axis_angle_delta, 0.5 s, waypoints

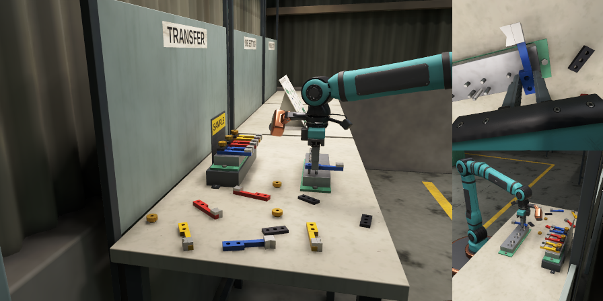R 476 -316 70, 0 0 -100, 36 93 0, 22. Base. Camera 869 699 406, -11 -96 -26, -99 12 -2

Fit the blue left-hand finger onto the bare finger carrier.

position: -0.1 -0.1 -1.8; rotation: 0.21 0.61 0.76 0.2; gripper: 0.0
base: 0.0 0.0 0.0
